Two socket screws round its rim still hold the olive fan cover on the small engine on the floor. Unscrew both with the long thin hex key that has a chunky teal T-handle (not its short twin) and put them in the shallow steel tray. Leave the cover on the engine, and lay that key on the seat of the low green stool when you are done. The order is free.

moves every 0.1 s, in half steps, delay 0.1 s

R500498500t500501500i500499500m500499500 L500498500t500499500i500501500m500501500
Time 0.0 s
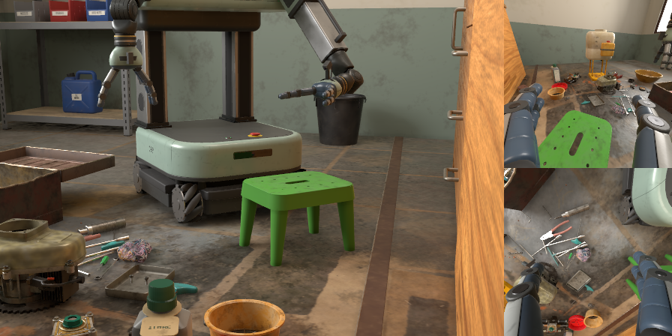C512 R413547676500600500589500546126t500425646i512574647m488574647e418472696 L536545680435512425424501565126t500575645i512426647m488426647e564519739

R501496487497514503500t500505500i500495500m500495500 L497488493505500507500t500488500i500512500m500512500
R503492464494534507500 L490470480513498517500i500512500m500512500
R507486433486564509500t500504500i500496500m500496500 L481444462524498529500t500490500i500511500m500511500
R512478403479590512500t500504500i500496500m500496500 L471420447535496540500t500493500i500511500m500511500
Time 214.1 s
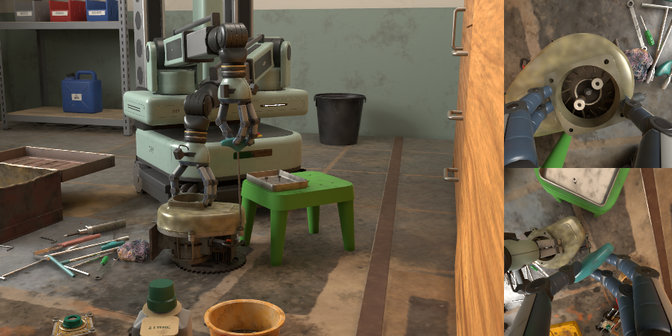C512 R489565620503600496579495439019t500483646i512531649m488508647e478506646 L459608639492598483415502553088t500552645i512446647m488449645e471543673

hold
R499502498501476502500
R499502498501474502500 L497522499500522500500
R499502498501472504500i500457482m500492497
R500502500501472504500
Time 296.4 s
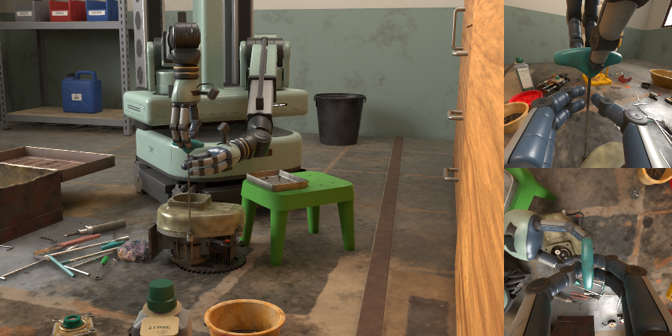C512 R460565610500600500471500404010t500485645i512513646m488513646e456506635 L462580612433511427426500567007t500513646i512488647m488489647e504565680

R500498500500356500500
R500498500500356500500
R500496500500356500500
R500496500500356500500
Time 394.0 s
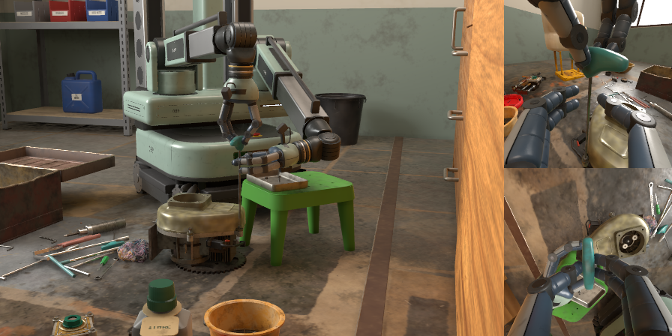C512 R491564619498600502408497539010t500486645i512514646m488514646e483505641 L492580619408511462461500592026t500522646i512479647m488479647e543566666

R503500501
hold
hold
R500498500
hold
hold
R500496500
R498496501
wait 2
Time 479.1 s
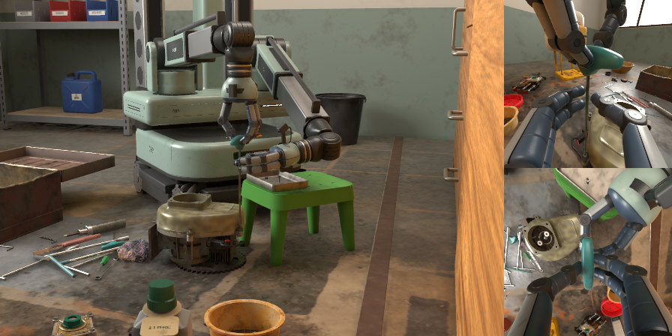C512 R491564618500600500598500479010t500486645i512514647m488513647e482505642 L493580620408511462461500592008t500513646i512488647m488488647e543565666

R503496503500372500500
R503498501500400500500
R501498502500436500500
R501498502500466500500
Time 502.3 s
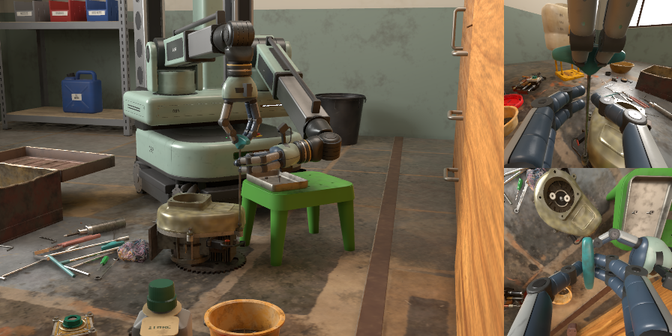C512 R491564619501600500581500559010t500486645i512514646m488514646e482505642 L493580620408511462461500592008t500513646i512488647m488488647e543565666

R501498502501466502500
hold
hold
hold
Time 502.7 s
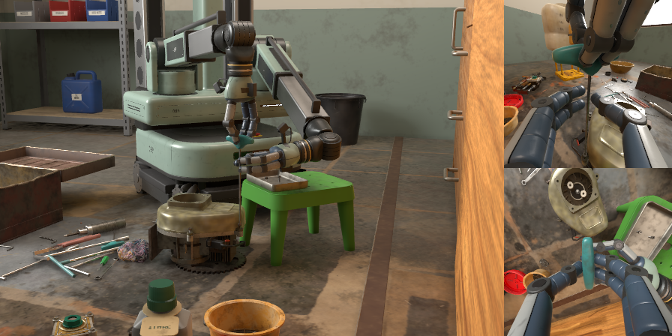C512 R492564619500600500561500579010t500486645i512514646m488514646e483505642 L493580620408511462461500592008t500513646i512488647m488488647e543565666

hold
R499498498
R499498496
hold
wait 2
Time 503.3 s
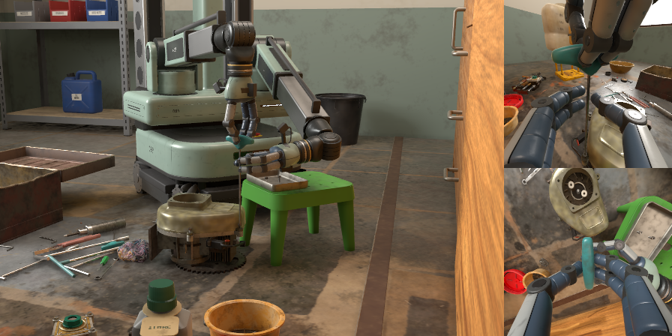C512 R491564619500600501561500579010t500486645i512514646m488514646e482505642 L493580620408511462461500592008t500513646i512488647m488488647e543565666

Lt500494500i500506500m500506500
hold
Lt500494499i500506499m500506499
Lt500497498i500503498m500502498
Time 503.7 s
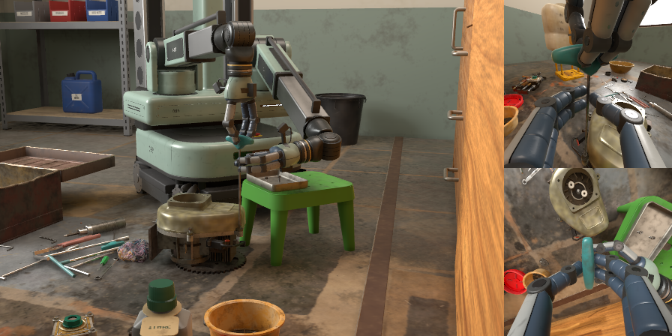C512 R491564619500600501561500579010t500486645i512514646m488514646e482505641 L493580620408511462461500592001t500509646i512491647m488491647e543565666

Lt500494496i500505497m500504497
hold
hold
Lt500495498
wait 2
R498496501498502501500t500510496i500491497m500492497
R498494501498504501500t500499500i500499500m500499500
R500488500500506500500t500498500i500502500m500502500
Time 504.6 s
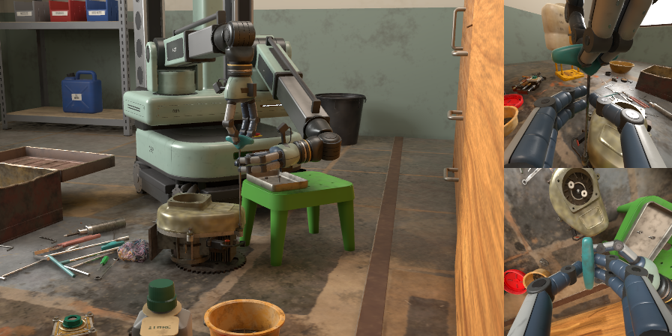C512 R491563619500600500562500579012t500485646i512515647m488514647e482505642 L493580620408511462461500592000t500509645i512491647m488491646e543565666

R500480500500508500500t500497500i500504500m500504500
R500470500500520500500t500495500i500506500m500506500
R500464500500538500500t500495500
R500468500500572500500i500502500m500503500
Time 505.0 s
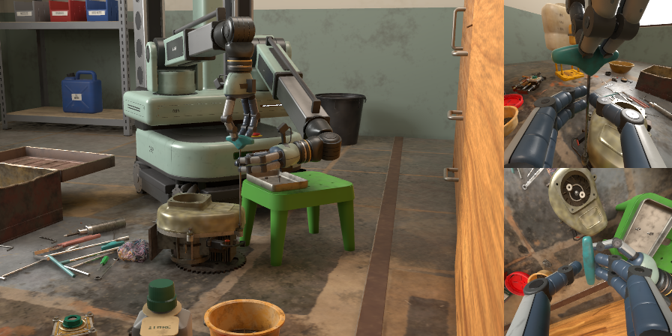C512 R491560619500600500567500574021t500481646i512519647m488519647e482503642 L493580620408511462461500592000t500509645i512492647m488492646e543565666

R500478500500604500500m500501500
R499488503500628500500
R499494503500638500500
R499496503500642500500
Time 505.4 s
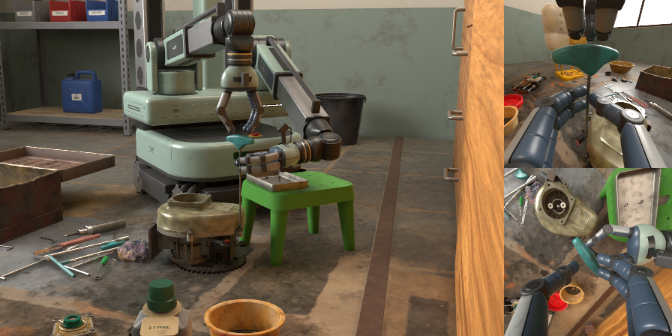C512 R491557619500600500599500516025t500479646i512521647m488521647e482499642 L493580620408511462461500592000t500509645i512492647m488492646e543565666

R500496500500644500500
R500498500500644500500
R500498500500644500500
R499498503500642500500
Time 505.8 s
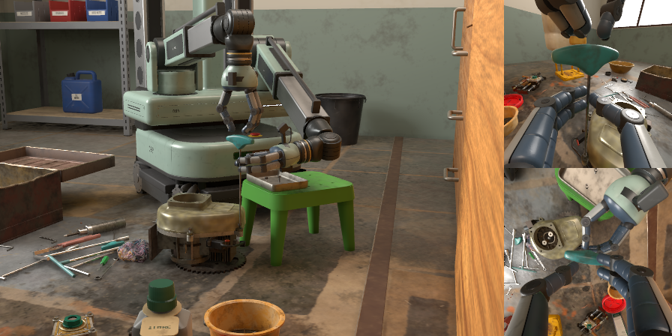C512 R491557619500600500580500440025t500479646i512521647m488521647e482499642 L493580620408511462461500592000t500509645i512492647m488492646e543565666

R499498503500642500500
R499498503500644500500
R498498501500644500500
R500500500500644500500
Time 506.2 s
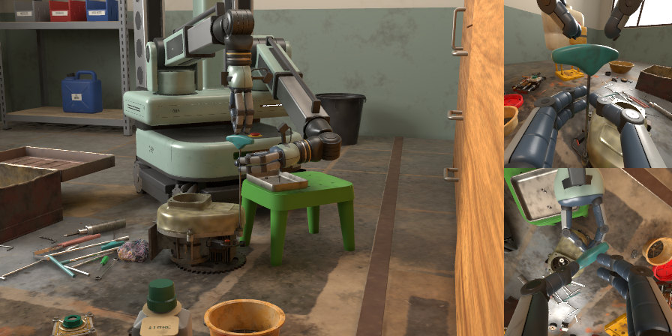C512 R491557619500600500511500401025t500479646i512521647m488521647e482499642 L493580620408511462461500592000t500509645i512492647m488492646e543565666

R500502500500638500500
R500514500500610500500
R500524500500576500500
R500532500500542500500
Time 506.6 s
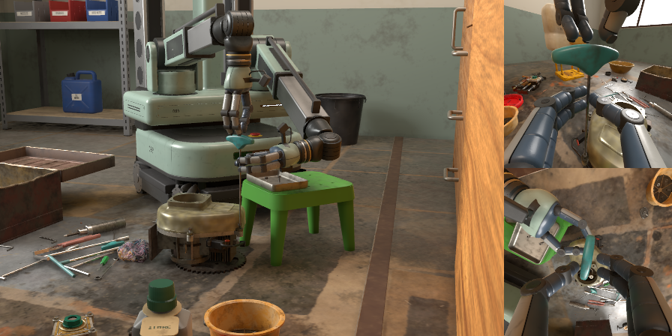C512 R491559619500600500448500415025t500479646i512521647m488521647e482501642 L493580620408511462461500592000t500509645i512492647m488492646e543565666

R500532500500522500500
R501522502
hold
R500502500
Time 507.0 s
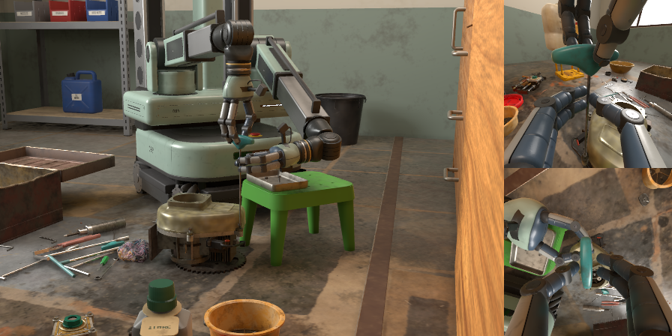C512 R491563619500600500440501420025t500479646i512521647m488521647e482504642 L493580620408511462461500592000t500509645i512492647m488492646e543565666

hold
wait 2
Rt500505500i500494500m500495500 Lt500497499i500502499m500502500
Lt500499500i500501500m500501500
Rt500505500i500494500m500494500 Lt500502500i500498500m500498500
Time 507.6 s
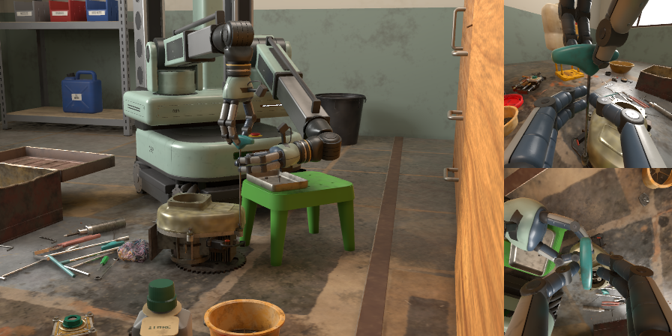C512 R491564619500600500440500420023t500480646i512519647m488520647e482505642 L493580620408511462461500592000t500509645i512492647m488491646e543565666

Rt500505500i500494500m500494500 Lt500503500i500498500m500498500
Rt500501500i500494500m500494500
Rt500501499i500498499m500499499 Lt500501500m500499500
Rt500509496i500494497m500494497 Li500499500
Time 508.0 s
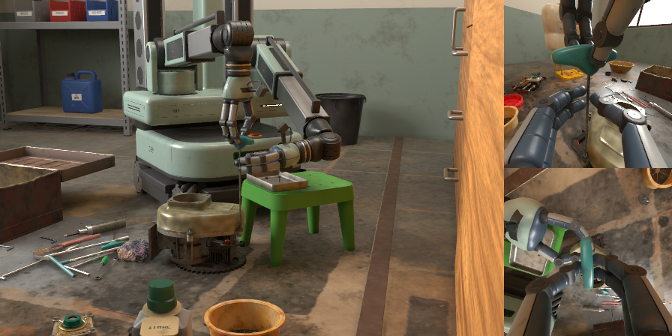C512 R491564619500600500440500420013t500483646i512514648m488514647e482505642 L493580620408511462461500592005t500512646i512489647m488490647e543565666

Rt500518492i500489495m500489495
Rt500523489i500484493m500484493 Lt500501500
hold
R500498500500492500500
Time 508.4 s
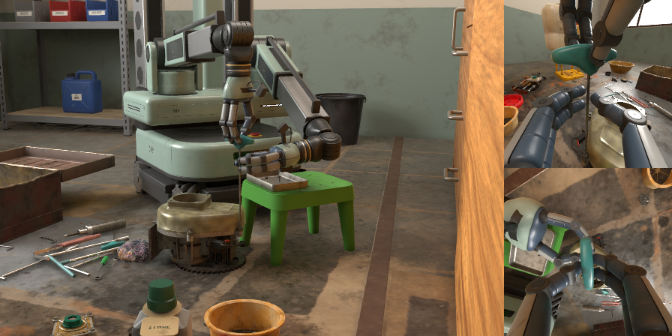C512 R491564619500600500440500420011t500485645i512513647m488513646e482505642 L493580620408511462461500592006t500512646i512489647m488489647e543565666

R500498500500478500500t500520490
R500498500500448500500
R500498500500410500500
R499496498500380500500
